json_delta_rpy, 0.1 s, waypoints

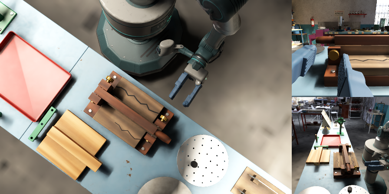R 436 -238 95, 15 -99 0, -95 -15 -29, 45. Base. Camera 437 -390 1314, -6 6 -100, 71 71 0

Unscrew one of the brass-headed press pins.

{"arm": {"position": {"x": 15.1, "y": -5.3, "z": -5.0}, "rotation": {"roll": 10.4, "pitch": -49.1, "yaw": -4.5}}, "base": {"forward": -0.2, "left": 0.1, "turn_left": 0.0}}
